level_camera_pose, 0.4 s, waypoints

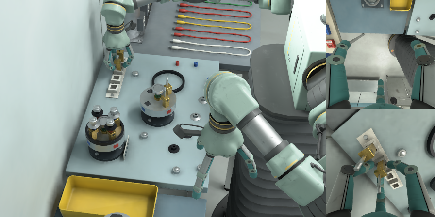R -143 1221 1476, 0 100 0, 38 0 -92, 35, tips 0 -26 147, 22 13 147, -22 13 147. L 137 938 760, 0 100 0, -40 0 92, 142, tips 0 82 147, 71 -41 147, -71 -41 147. Base. Camera 1266, 1 70 71, 100 -2 0
R464805619500600500538500408035t500500500i500500500m500500500 L534734440500600500460500592142t500500500i500500500m500500500 B500500500

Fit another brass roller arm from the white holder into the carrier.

R464805619500600500538500408027t500504500i495497500m504498500
